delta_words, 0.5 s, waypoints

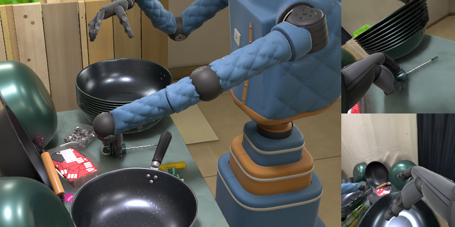R -177 699 1685, 14 64 -75, -94 -15 -30, 96, tips 17 -13 122, 29 106 124, 6 107 125, -18 107 121. L -152 989 1453, 13 98 18, 26 14 -96, 25, tips 17 -24 123, 25 -67 125, 6 -66 124, -13 -41 60. Camera 1008, 1 51 86, 100 -1 0

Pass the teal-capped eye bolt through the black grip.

R right 0 L right 35 up 35 near 22 tipaway 0 close 15t503472491i499516495m500513495r500498496
